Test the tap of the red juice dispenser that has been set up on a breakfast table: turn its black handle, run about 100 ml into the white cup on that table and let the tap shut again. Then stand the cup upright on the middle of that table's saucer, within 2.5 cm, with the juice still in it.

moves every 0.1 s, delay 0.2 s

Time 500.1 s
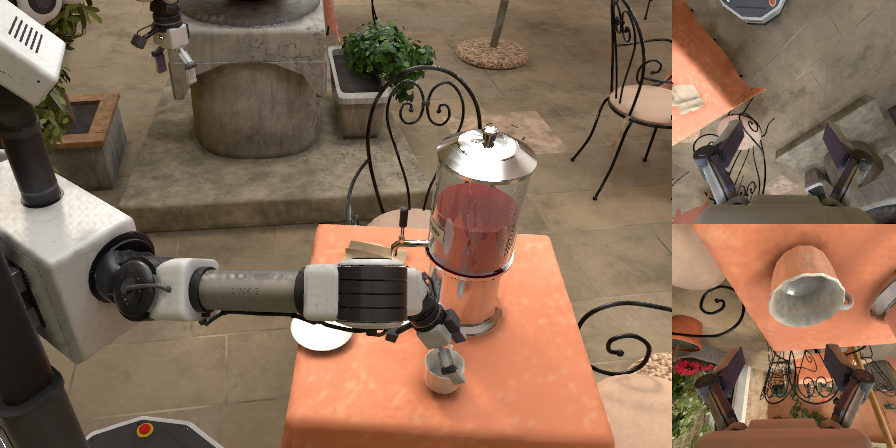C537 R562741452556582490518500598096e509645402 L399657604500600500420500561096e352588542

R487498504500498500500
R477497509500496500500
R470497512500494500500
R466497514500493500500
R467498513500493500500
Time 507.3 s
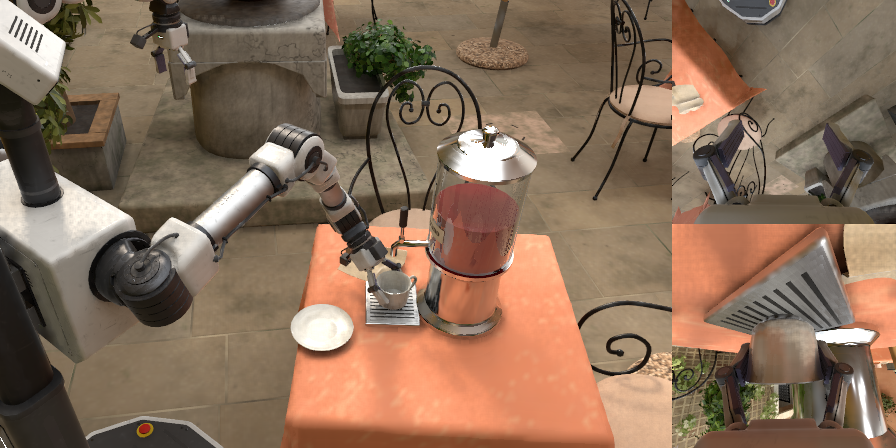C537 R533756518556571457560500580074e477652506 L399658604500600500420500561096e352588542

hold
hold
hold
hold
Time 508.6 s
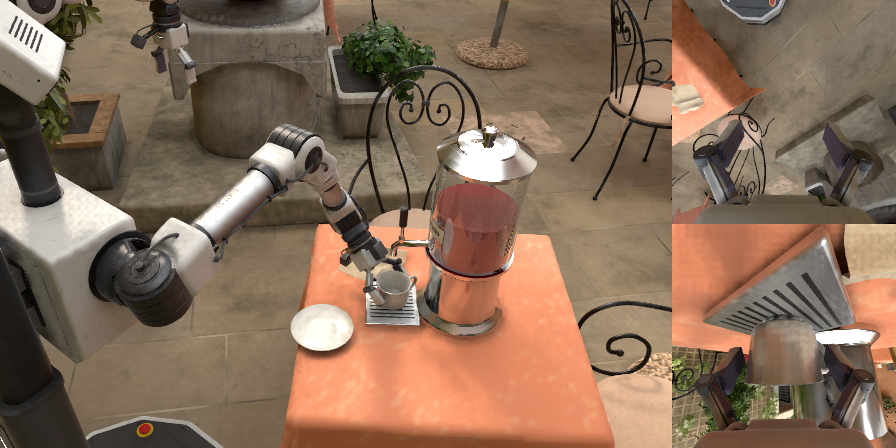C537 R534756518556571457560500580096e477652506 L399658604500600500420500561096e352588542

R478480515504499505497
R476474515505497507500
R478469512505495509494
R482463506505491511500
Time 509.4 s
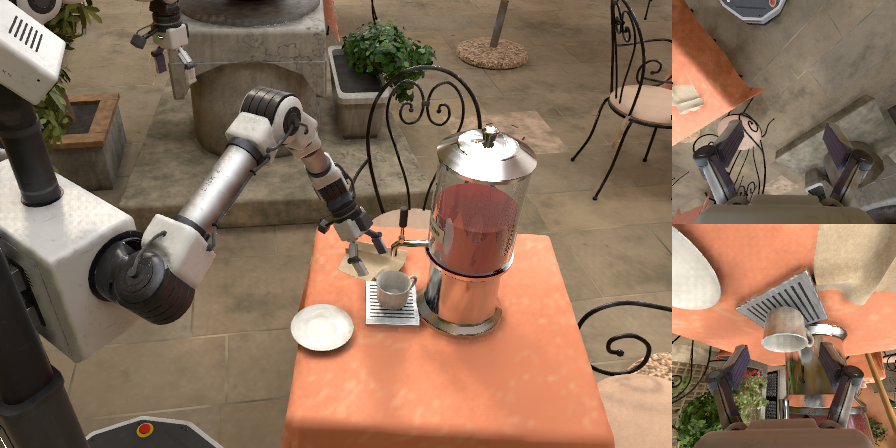C537 R521740526548582469552501585085e467629503 L399658604500600500420500561096e352588542

R499455493505485514488
R505455491504485514500
R509456489504485514488
R511458488504486513500
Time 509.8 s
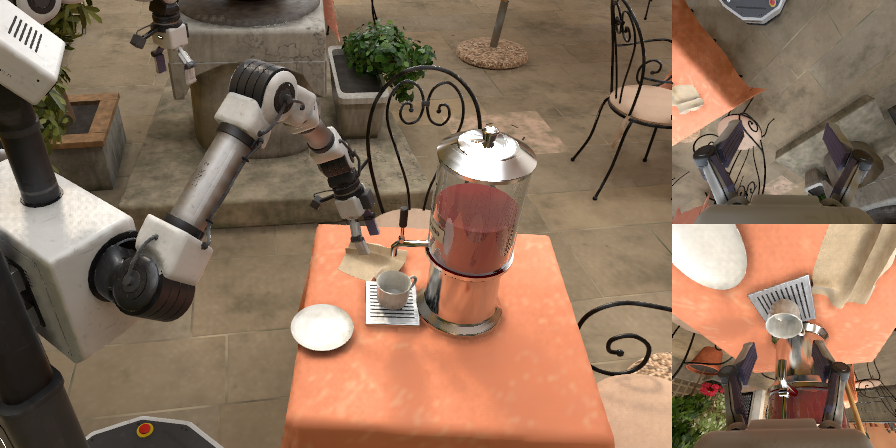C537 R518720525535593485530504595064e466611490 L399658604500600500420500561096e352588542

R511461488504487512500
R508469491503490509500
R504480494502494506500
R502490498501497503500
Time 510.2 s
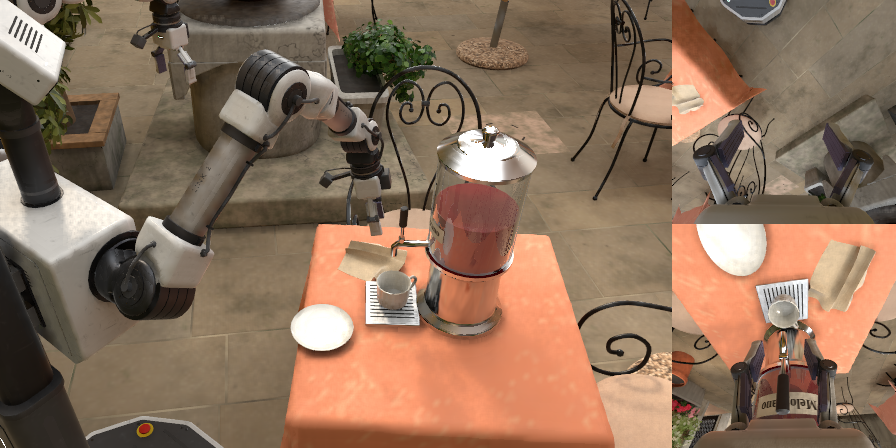C537 R521705521521598495512502599052e473602472 L399658604500600500420500561096e352588542

R500496499
hold
R499498499
hold
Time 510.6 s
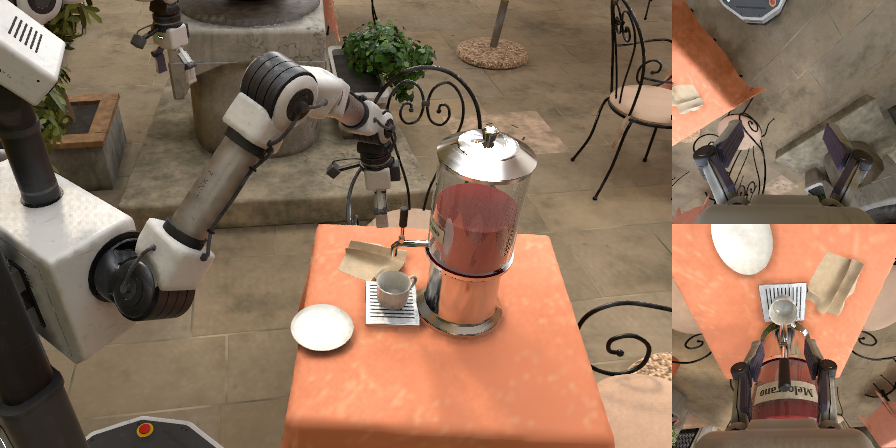C537 R523698519514599500504500600052e475601467 L399658604500600500420500561096e352588542

R499499499
hold
hold
R506498499500500499494
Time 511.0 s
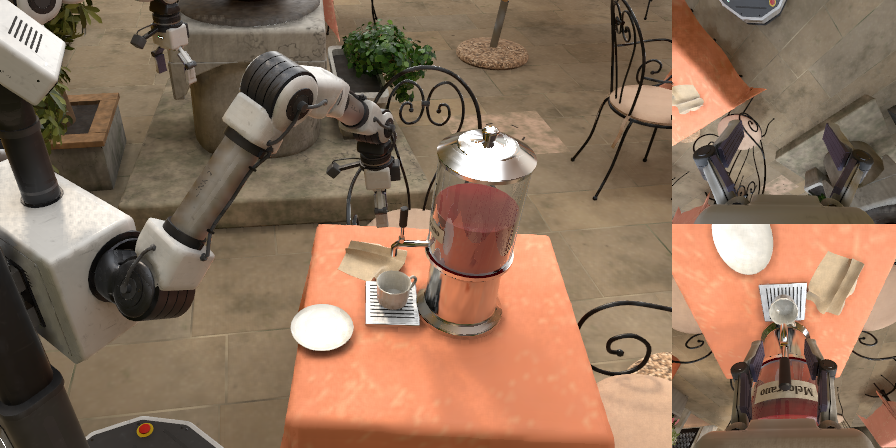C537 R523698519514599500504500600052e475600467 L399658604500600500420500561096e352588542

R514496499500500499484
R521495498500500498500
R525495498500500498493
R522496498500500498500
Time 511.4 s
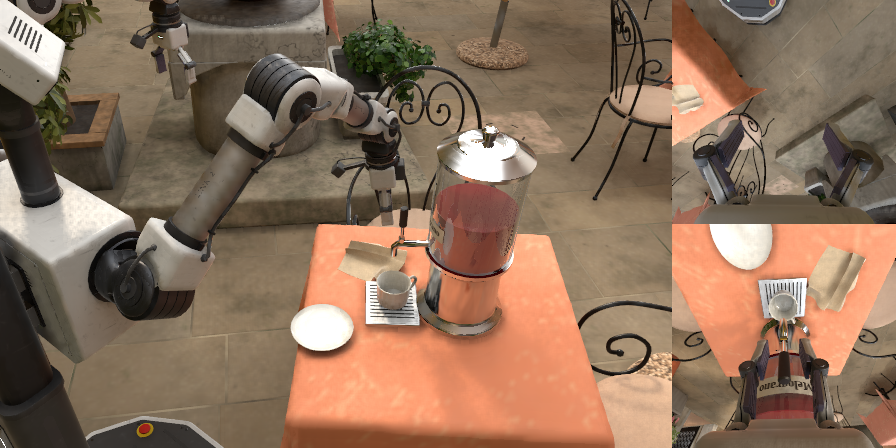C537 R526697519515599500504500600039e476601466 L399658604500600500420500561096e352588542

R514498498500500498500
R506499499
hold
hold
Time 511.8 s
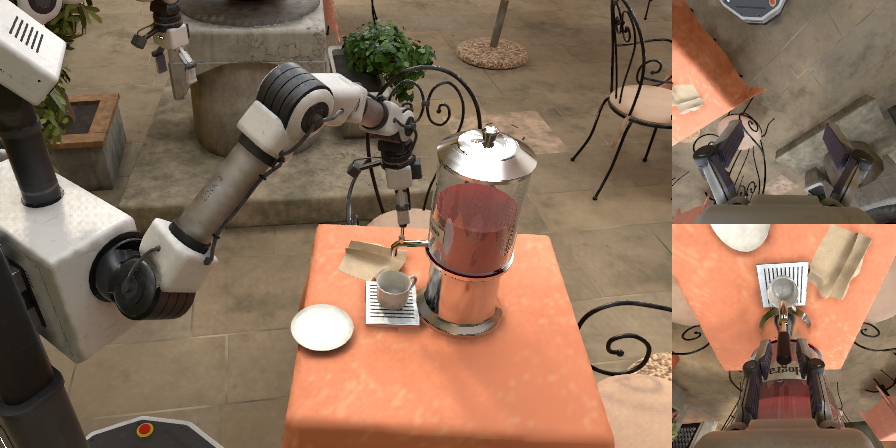C537 R535696518516599500504500600032e481604465 L399658604500600500420500561096e352588542

R498499499500500500480
hold
hold
hold
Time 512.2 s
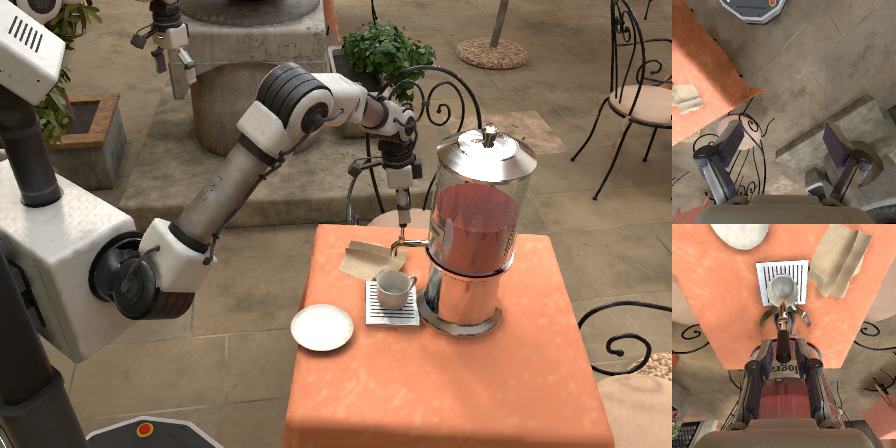C537 R535696519517599500504500600029e481605465 L399658604500600500420500561096e352588542

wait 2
R494499500500500501500
R488500500500500504500
R482502501500500506500
R479505501500500508500
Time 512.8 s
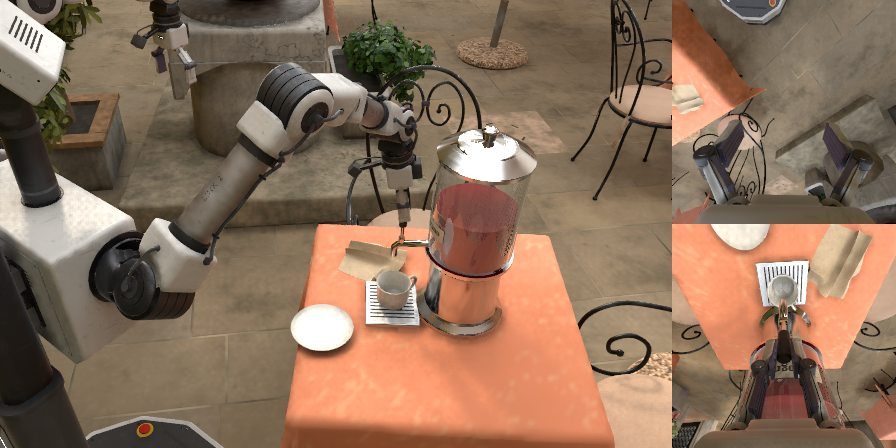C537 R535696518517599500504500600017e481604465 L399658604500600500420500561096e352588542

R479508501501500508500
R482509500501500507500
R487507500500500506500
R491505500500500504500
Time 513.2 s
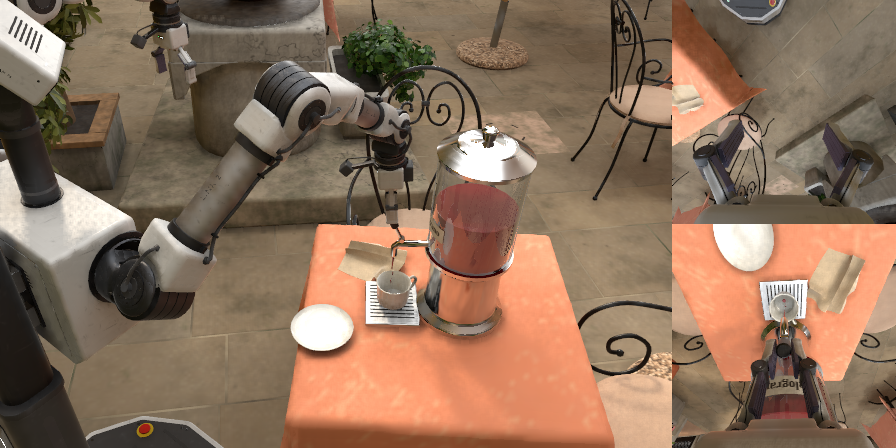C537 R528698519508600500504500600018e480604466 L399657604500600500420500561096e352588542

hold
R497500500
hold
hold
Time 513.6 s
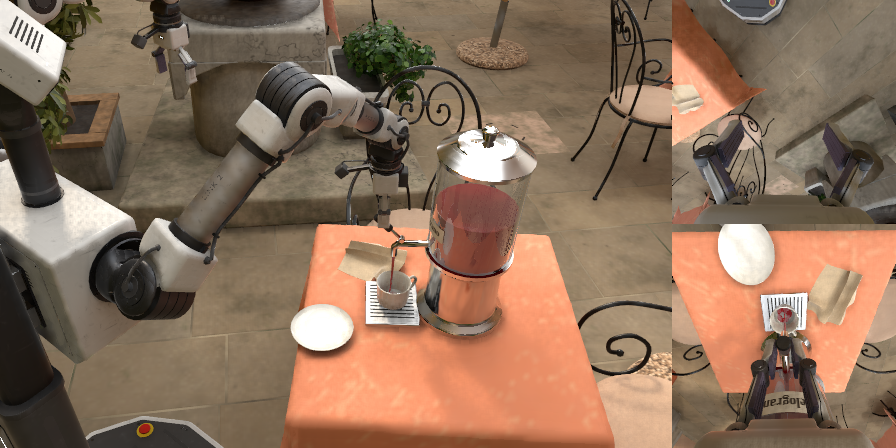C537 R524701519502600500504500600018e480605466 L399658604500600500420500561096e352588542

hold
hold
hold
hold
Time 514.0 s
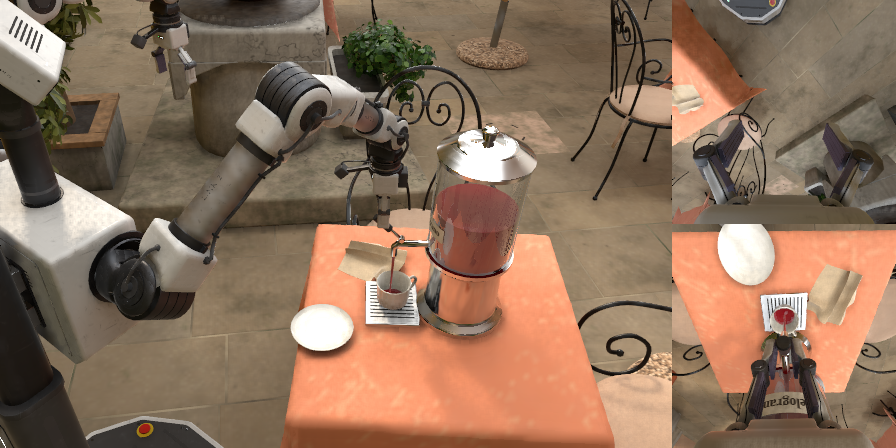C537 R524701519502600500504500600017e480605467 L399657604500600500420500561096e352588542

hold
hold
hold
hold
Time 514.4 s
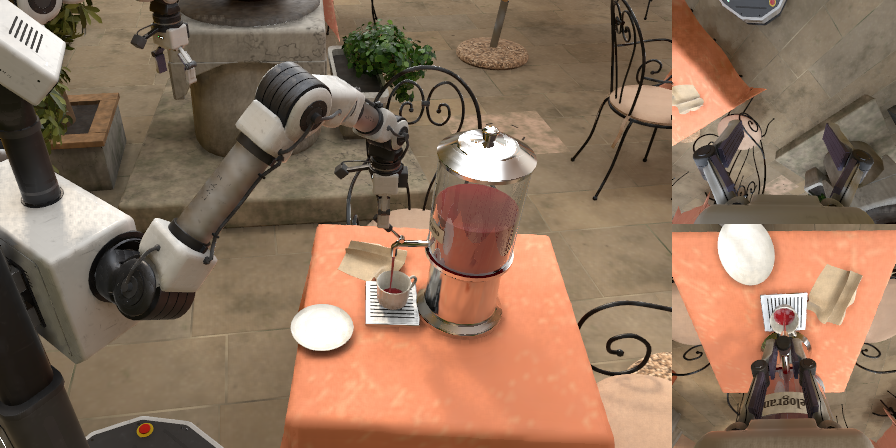C537 R524701519502600500504500600017e480605467 L399657604500600500420500561096e352588542

hold
hold
hold
hold
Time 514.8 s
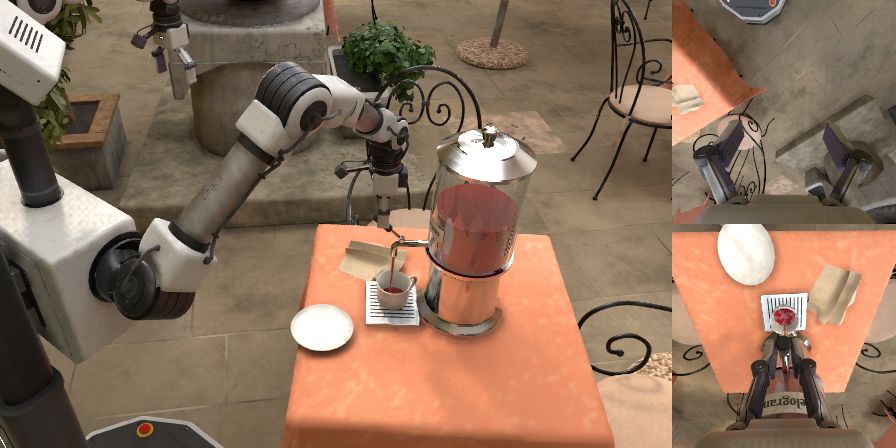C537 R524701519502600500504500600017e480605467 L399657604500600500420500561096e352588542

hold
hold
hold
hold
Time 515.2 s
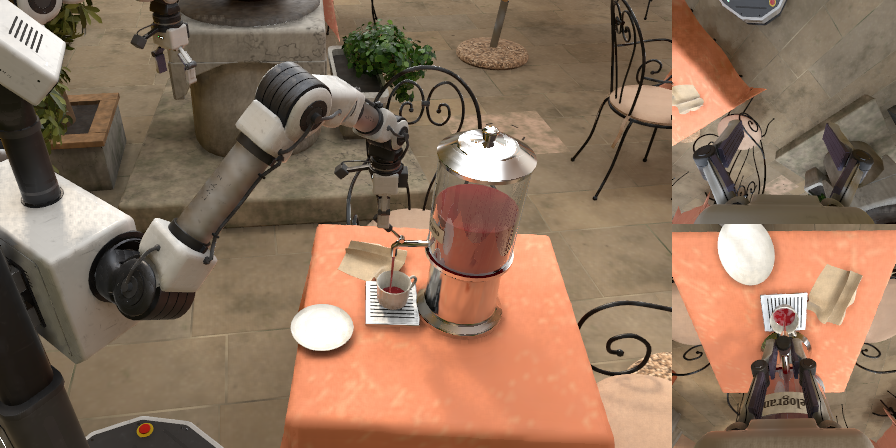C537 R524701519502600500504500600017e480605467 L399657604500600500420500561096e352588542

hold
hold
hold
hold
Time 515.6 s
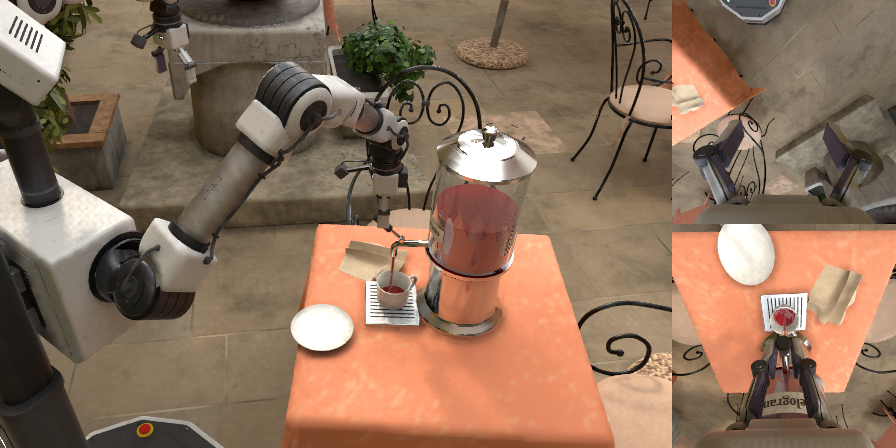C537 R524701519502600500504500600017e480605467 L399657604500600500420500561096e352588542

hold
hold
hold
hold
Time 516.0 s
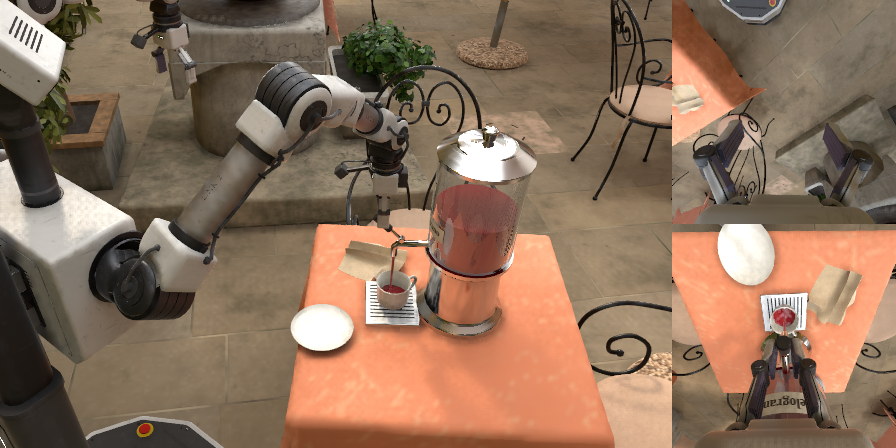C537 R524701519502600500504500600017e480605467 L399657604500600500420500561096e352588542

hold
hold
hold
hold
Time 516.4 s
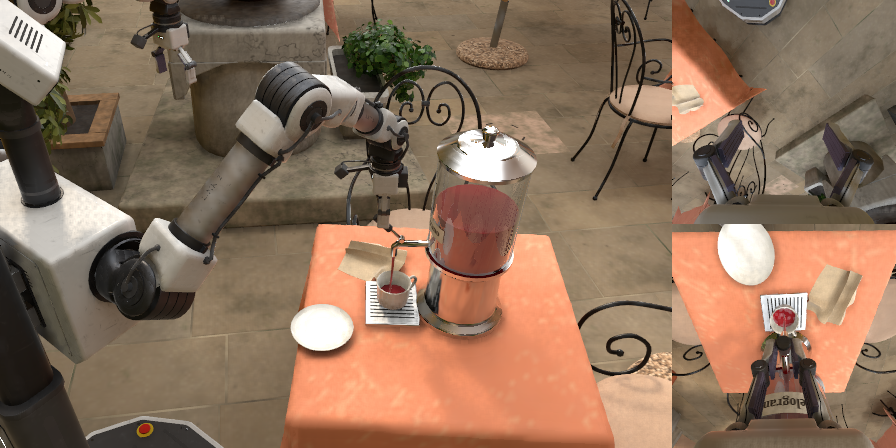C537 R524701519502600500504500600017e480605467 L399657604500600500420500561096e352588542

hold
hold
hold
hold
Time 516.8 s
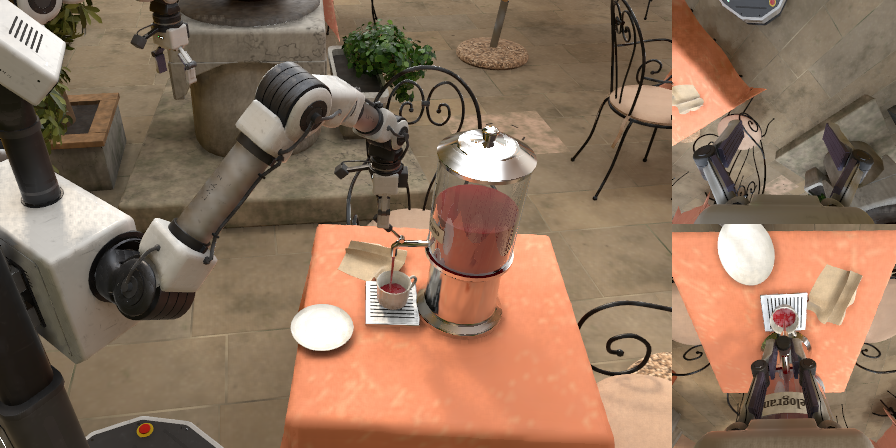C537 R524701519502600500504500600017e480605467 L399657604500600500420500561096e352588542

R500498500
R505494500500500497500
R512489500500500494500
R519487499500500491500
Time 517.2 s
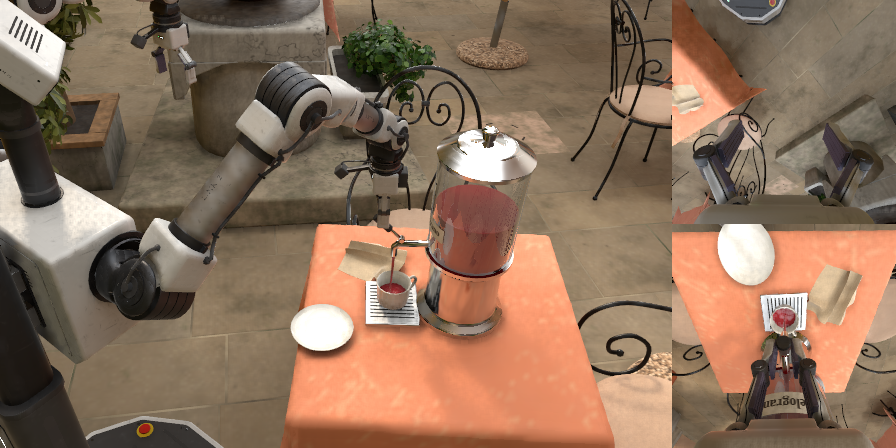C537 R524701519502600500504500600017e480605467 L399657604500600500420500561096e352588542

R523488499500500490500
R522492499500500491500
R517496499500500493500
R510498500
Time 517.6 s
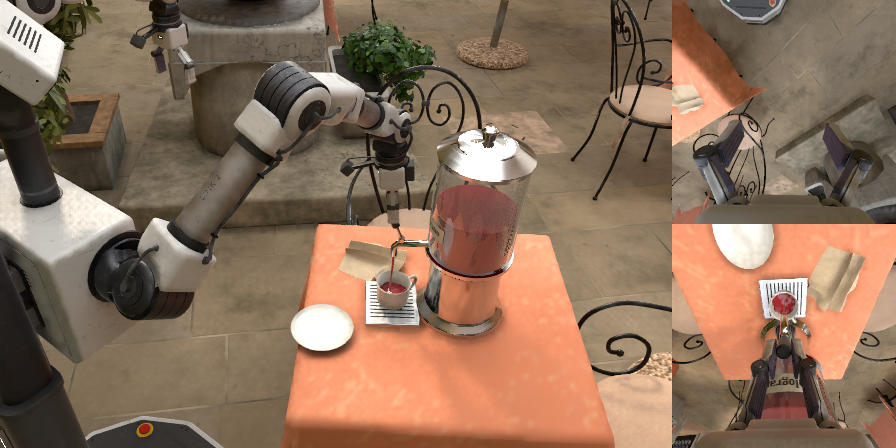C537 R531697519511599500504500600018e480604466 L399657604500600500420500561096e352588542

hold
hold
hold
hold
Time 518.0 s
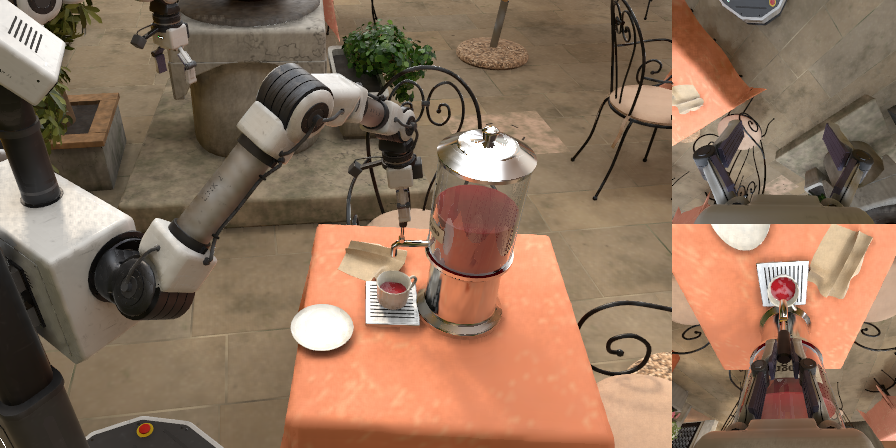C537 R535696518517599499504500600017e481605466 L399657604500600500420500561096e352588542

R500499500500500499522
hold
hold
R499499499
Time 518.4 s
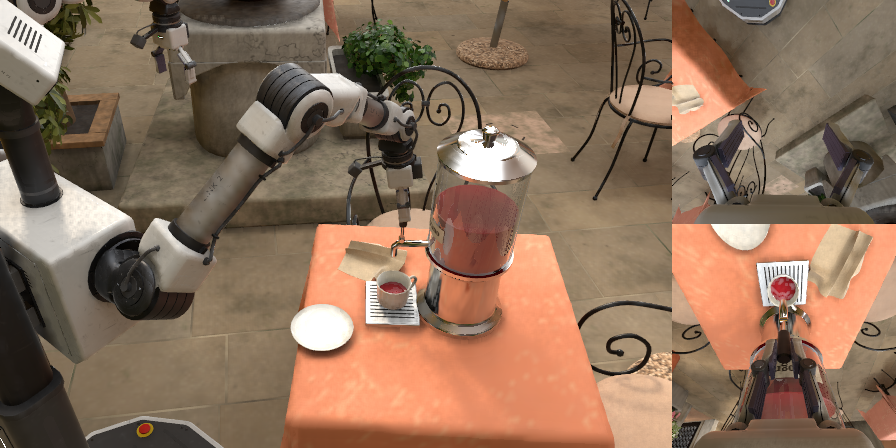C537 R535696518517599499504500600018e481605466 L399657604500600500420500561096e352588542

hold
hold
hold
hold
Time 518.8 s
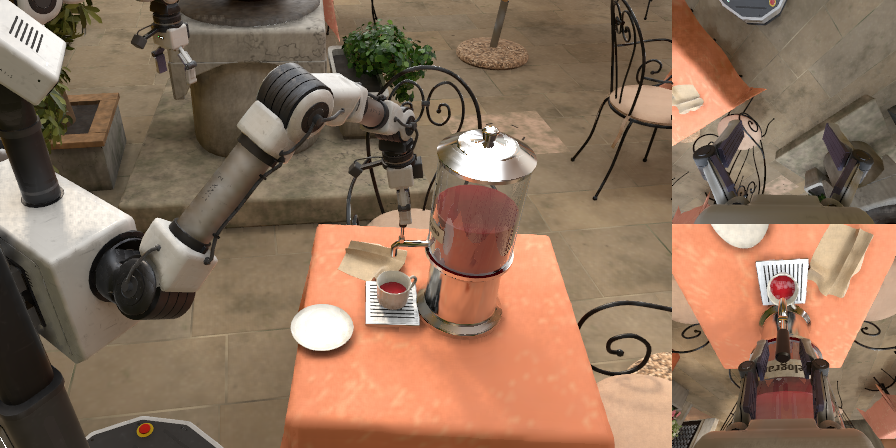C537 R536696519518598499504500600039e481605466 L399658604500600500420500561096e352588542

R493500500500500500507
R486502500500500501519
R476505500
R468509501500501500514
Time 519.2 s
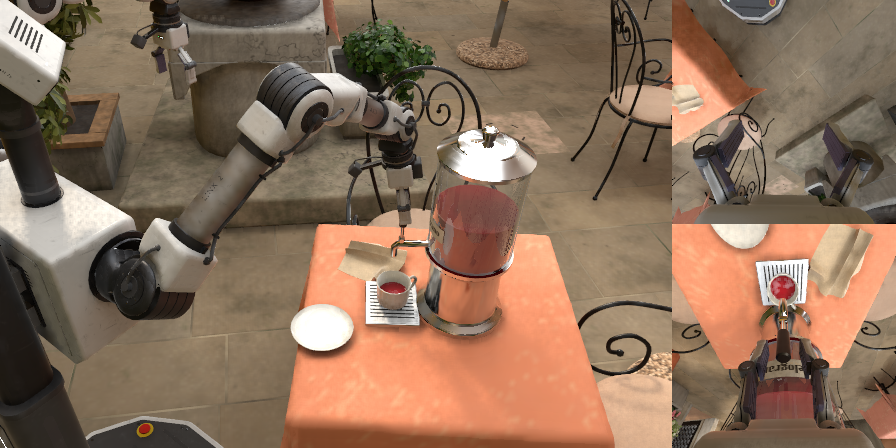C537 R535696519517598499504500600041e480604466 L399658604500600500420500561096e352588542

R467518504499504497500
R470528506498507493514
R476538508497509489500
R482544508497511486509
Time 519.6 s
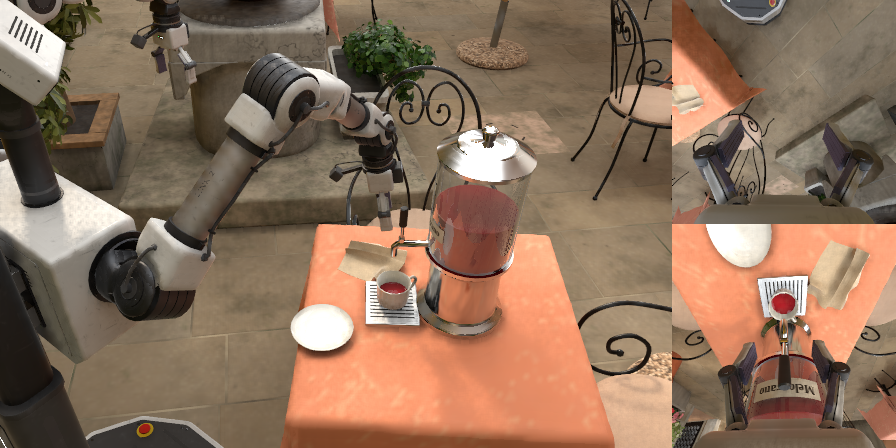C537 R524700519519598498506500600070e474601469 L399657604500600500420500561096e352588542

R490546506497512484500
R498545504497512484507
R505544502498511485500
R509540501498510485500
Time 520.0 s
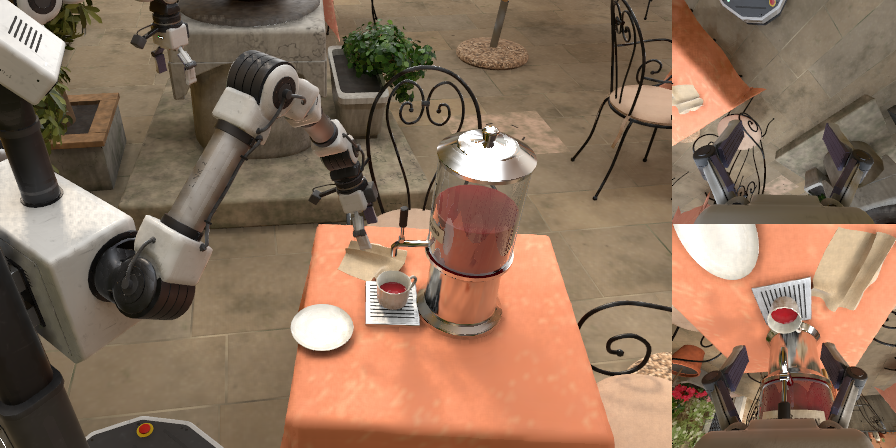C537 R517718523536593490521503598089e466608486 L399658604500600500420500561096e352588542

R509531499498508488500
R506519499499505492500
R503509499500503496500
R501503499500501498500
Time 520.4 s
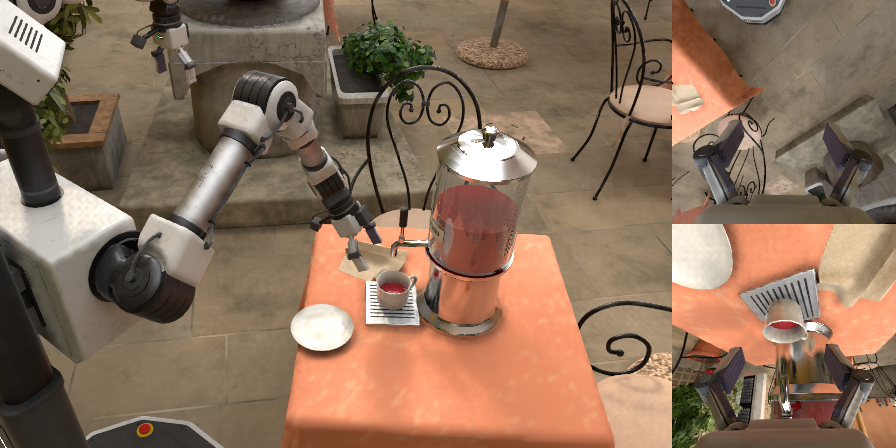C537 R520734524550584480535501594096e465622500 L399658604500600500420500561096e352588542

hold
hold
hold
R504504498499500497500
